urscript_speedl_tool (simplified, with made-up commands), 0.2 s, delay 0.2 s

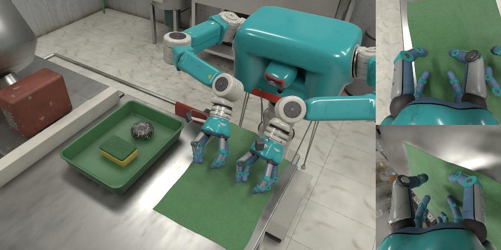R 52 643 589, -28 70 -66, 85 50 18, 56, tips 0 -34 123, 34 0 123, 0 35 123, -34 0 123. L 160 644 513, -44 75 -50, -88 -47 7, 58, tips 0 35 123, 35 0 124, 0 -36 123, -36 0 123. Camera 672, 0 65 76, 100 0 0

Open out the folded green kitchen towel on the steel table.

right: speedl(in_tool([-0.045, -0.098, 0.107, 0.12, -0.10, 0.01]), a=5)
right: rq_move(133)
right: set_thumb([0.000, 0.000, 0.000])
right: set_index([0.005, 0.000, 0.001])
right: set_middle([0.000, 0.000, 0.000])
right: set_ring([0.000, 0.000, 0.000])
left: speedl(in_tool([0.091, 0.071, 0.097, -0.01, 0.03, 0.01]), a=5)
left: rq_move(132)
left: set_thumb([0.000, 0.000, 0.000])
left: set_index([0.000, 0.000, 0.000])
left: set_middle([0.000, 0.007, 0.000])
left: set_ring([0.000, 0.000, 0.000])
